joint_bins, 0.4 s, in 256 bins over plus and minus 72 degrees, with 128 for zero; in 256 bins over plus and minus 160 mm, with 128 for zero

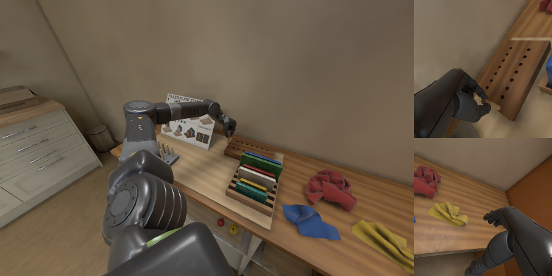R joints 111 49 -92 108 -106 79 -119, 503 -190 312, 0 0 -100, 100 0 0, 96, tips 15 -12 123, 21 106 124, 4 106 125, -13 107 122, -28 104 102. L joints 120 85 -129 83 97 -40 -5, 472 572 154, 5 0 -100, -100 0 -5, 0, tips 15 -36 124, 16 -58 125, 6 -45 62, -10 -42 56, -22 -41 51. Torso joints 325. Base. Head 60 36. Camera 46 77 611, 40 70 -59, 86 -51 -2

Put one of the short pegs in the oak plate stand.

129 128 128 128 128 128 128 255 128 128 128 128 128 128 128 128 128 128 128 128 128 128 128 114 119 134 121 133 136 128 0 128 128 128 128 128 128 128 128 128 128 128 128 128 128 128 126 128 128 128 128 128
